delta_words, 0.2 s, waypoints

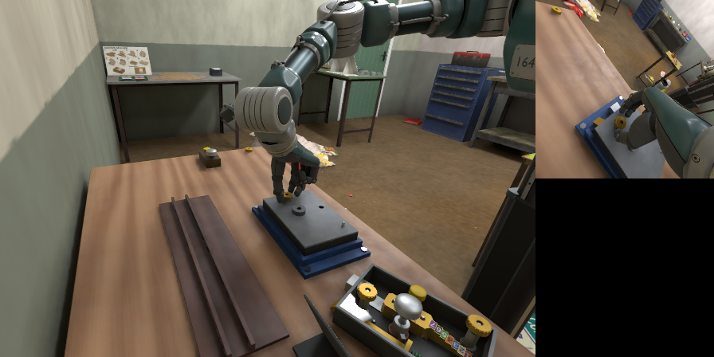R 55 299 536, 0 100 0, 65 0 76, 31, tips 15 23 124, 23 70 125, 6 70 126, -10 40 66, -21 39 60. Base. Camera 361, 2 45 89, 100 -4 0

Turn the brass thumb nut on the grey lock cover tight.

R down 2 ccw 1 close 8t500505500i500496500m500494500r500500500l500500500 B500500500
